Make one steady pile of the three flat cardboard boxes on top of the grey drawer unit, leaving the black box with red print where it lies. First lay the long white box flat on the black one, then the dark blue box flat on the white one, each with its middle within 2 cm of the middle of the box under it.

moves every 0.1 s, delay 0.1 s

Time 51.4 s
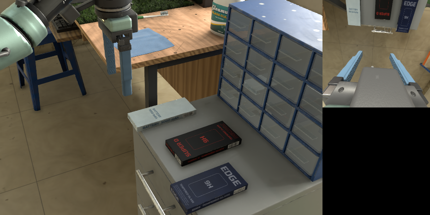C536 R482593395500600500544500410080e437553339

hold
R505502511501500498500
R512505528503500496500
R518508542504500494500
R521510549505500493500
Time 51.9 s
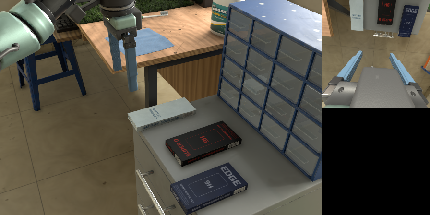C536 R486595403504600503544501410080e440552341

R523512552505500492500
R523513552505500492500
R522516551506500492500
R521520550506500492500
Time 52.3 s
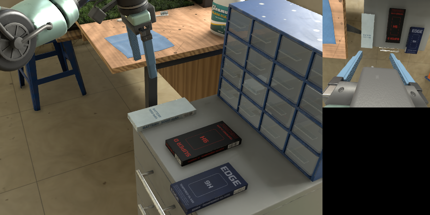C536 R495600425515598509544501410080e448549353

R518524542506500492500
R514528530505500493500
R508523517504500495500
R503510507
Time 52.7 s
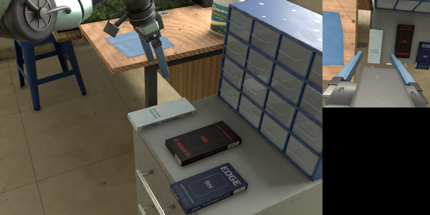C536 R502611441525596515544503410080e454543363

hold
hold
hold
R501502500
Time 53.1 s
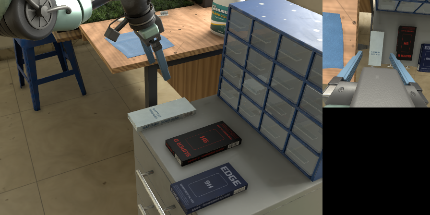C536 R502612442526595517545504411080e454543364

R500508500e500508500
R500515500e500517500
R500521499e500521500
R500526500e500520501
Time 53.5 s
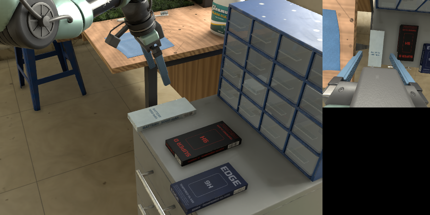C536 R503617442526595517545504411080e454547364

R500524500e500520501
R500521500e500520500
R500520500e500520500
R500520500e500520500
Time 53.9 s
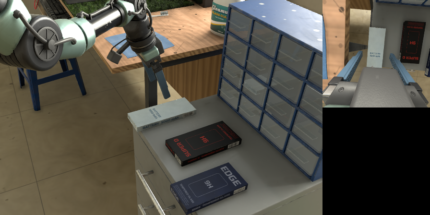C536 R503628442526595517545504411080e454555364

R500519500e500520500
R500518500e500520500
R500519500e500520500
R500518500e500520500
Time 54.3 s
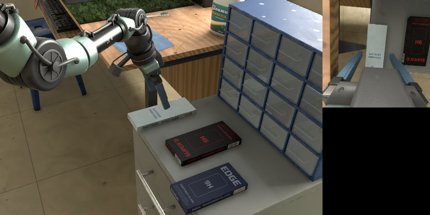C536 R503636442526595517545504411080e454564364

R500514500e500520499
Re500512500
hold
hold
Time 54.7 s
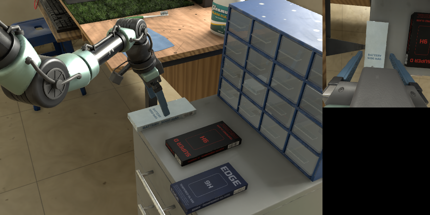C536 R503641442526595517544504411080e454572364

hold
hold
R502508502
R504515503
R504517503
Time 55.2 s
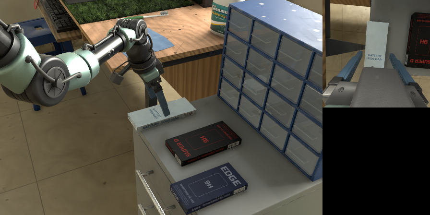C536 R503642442526595517545504411080e454571364

R504516503
R504513503
R503510501
R502506501
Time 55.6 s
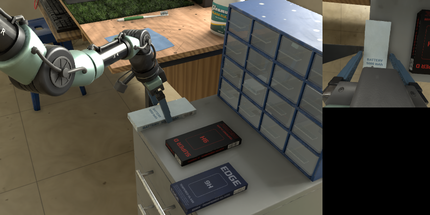C536 R505649444526595517545504411080e456569368

hold
R500501500
R500501500500500500460
R500501500500500500460
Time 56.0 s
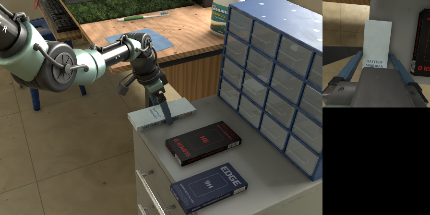C536 R505650444526595517545504411080e456568369

R500500500500500500460
R500500500500500500490
R500499500500500500490
R500493498500500500490
R501485496
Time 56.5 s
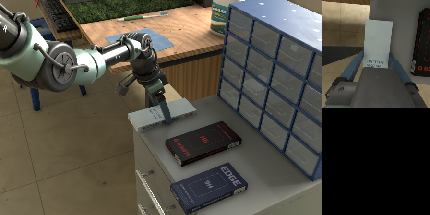C536 R505651444526595517545504411072e456568369

R504480493498500499500
R505478491496500498500
R503486493
R501495497
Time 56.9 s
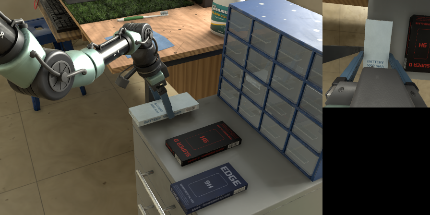C536 R507643441527595514545501411072e455570365

hold
hold
R509499491
R519498481
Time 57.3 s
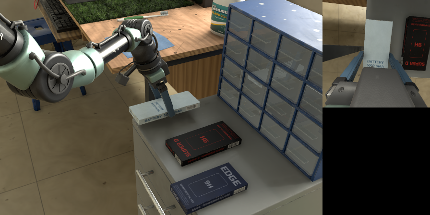C536 R507641440528595514545500410072e455570365

R526498473
R529498469500499500500
R531498467
R531499467
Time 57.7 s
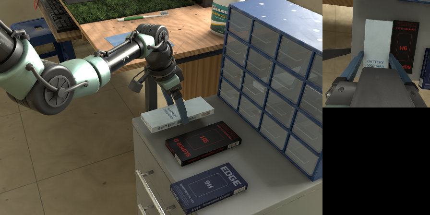C536 R517641430527595514545500411072e457573359

R530501469
R526505472
R518509481
R509511490
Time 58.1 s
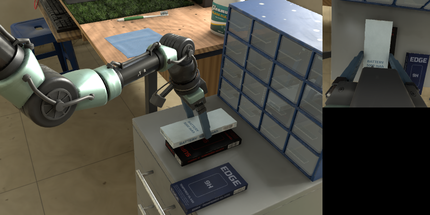C536 R530641416527595514546500411072e459573355

R503509497
R501507499
R500504500
R500502500500499500510
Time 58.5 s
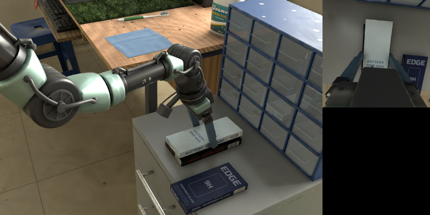C536 R533646414527595514545500411072e460573354

hold
hold
hold
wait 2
R500489500
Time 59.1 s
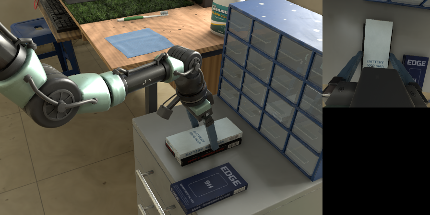C536 R533646414527595514546500411080e460573354

R499478496
R498479479
R496486460500501500500
R495493450
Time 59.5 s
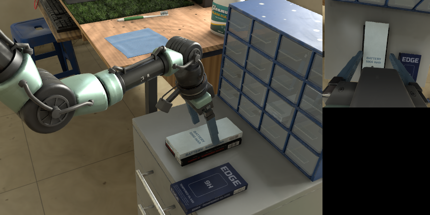C536 R532639410527595514546500411080e458575351

R494498447
R494502447
R495504450499501500500
R496505460
